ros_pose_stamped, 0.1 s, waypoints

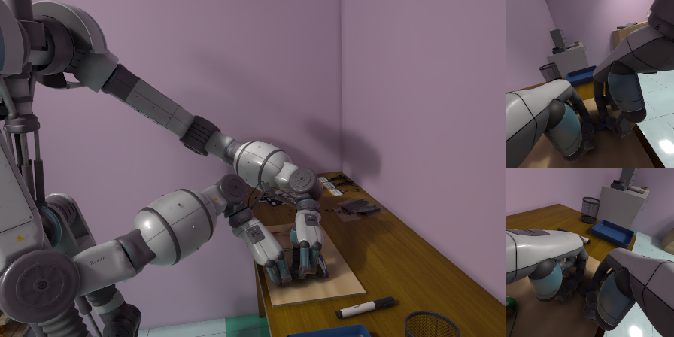R 590 -67 11, 26 22 -94, 38 -92 -11, 0, tips 24 48 133, 28 68 135, 9 54 85. L 634 -66 9, -25 -24 -94, -28 95 -16, 0, tips 24 -48 133, 28 -65 136, 9 -56 79. Base. Camera 606 -849 535, -8 96 -28, 100 6 -8
right_pose: {position: {x: 0.5898, y: -0.0669, z: 0.0108}, orientation: {x: -0.968, y: -0.184, z: -0.148, w: 0.084}}
right_gripper: {position: 0.0000}
right_thumb: {thumb_x: 0.0242, thumb_y: 0.0476, thumb_z: 0.1331}
right_index: {index_x: 0.0277, index_y: 0.0679, index_z: 0.1353}
right_middle: {middle_x: 0.0088, middle_y: 0.0541, middle_z: 0.0849}
left_pose: {position: {x: 0.6342, y: -0.0663, z: 0.0088}, orientation: {x: 0.129, y: -0.976, z: 0.102, w: 0.143}}
left_gripper: {position: 0.0000}
left_thumb: {thumb_x: 0.0241, thumb_y: -0.0484, thumb_z: 0.1330}
left_index: {index_x: 0.0277, index_y: -0.0650, index_z: 0.1361}
left_middle: {middle_x: 0.0089, middle_y: -0.0560, middle_z: 0.0788}
base: {forward: 0.0000, left: 0.0000, turn_left: 0.000}

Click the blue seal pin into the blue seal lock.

right_pose: {position: {x: 0.5895, y: -0.0708, z: 0.0096}, orientation: {x: -0.979, y: -0.124, z: -0.141, w: 0.073}}
right_thumb: {thumb_x: 0.0249, thumb_y: 0.0506, thumb_z: 0.1318}
right_index: {index_x: 0.0282, index_y: 0.0648, index_z: 0.1337}
right_middle: {middle_x: 0.0088, middle_y: 0.0541, middle_z: 0.0819}
left_pose: {position: {x: 0.6343, y: -0.0662, z: 0.0079}, orientation: {x: 0.128, y: -0.976, z: 0.101, w: 0.144}}
left_thumb: {thumb_x: 0.0251, thumb_y: -0.0544, thumb_z: 0.1310}
left_index: {index_x: 0.0287, index_y: -0.0580, index_z: 0.1321}
left_middle: {middle_x: 0.0088, middle_y: -0.0560, middle_z: 0.0787}
base: {forward: 0.0005, left: -0.0004, turn_left: 0.000}
